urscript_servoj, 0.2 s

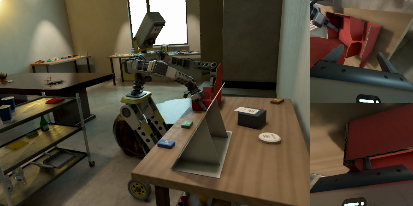R joints 92 29 -117 102 53 -58 88, 513 -105 20, 49 2 -87, -3 100 0, 9. L joints 57 53 -60 80 115 -72 16, 494 212 76, 2 -72 -69, -2 69 -72, 100. Torso joints 377. Base. Camera 872 -1549 537, -43 85 -30, 90 43 -8
servoj([1.6000, 0.5046, -2.0453, 1.7761, 0.9225, -1.0171, 1.5358]) # right
rq_move(233) # right
servoj([0.9876, 0.9279, -1.0455, 1.3906, 2.0020, -1.2650, 0.2746]) # left
rq_move(24) # left
set_torso([0.377])
set_base([0.000, 0.000, 0.0000])

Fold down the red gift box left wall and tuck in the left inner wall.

servoj([1.5812, 0.5025, -2.0559, 1.7665, 0.8832, -1.0074, 1.5563]) # right
rq_move(236) # right
servoj([0.9428, 0.8864, -1.0480, 1.3820, 1.9964, -1.2014, 0.2742]) # left
